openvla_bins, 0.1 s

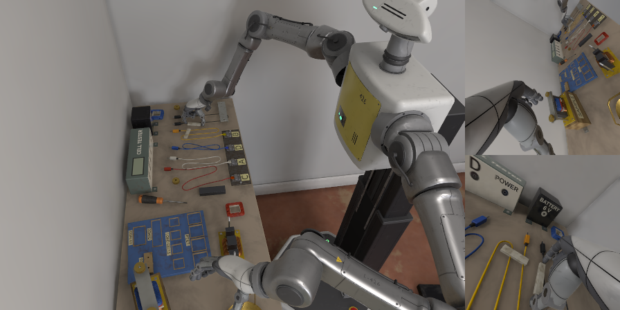R -188 -157 1697, 0 70 71, -96 -19 18, 47, tips 12 8 134, 16 94 135, 7 47 81, -11 44 71. L -32 312 772, -44 78 44, 61 62 -49, 104, tips 9 10 133, 25 -112 135, 6 -113 135, -11 -113 131. Base. Camera 1109, 0 -70 -71

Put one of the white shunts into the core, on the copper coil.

128 128 128 128 128 128 111 128 129 127 128 127 126 128 128 128 128 128 128 128 128 128 128 128 128 255 128 128 128 128 128 128 128 128 128 128 128 128 128 128 128
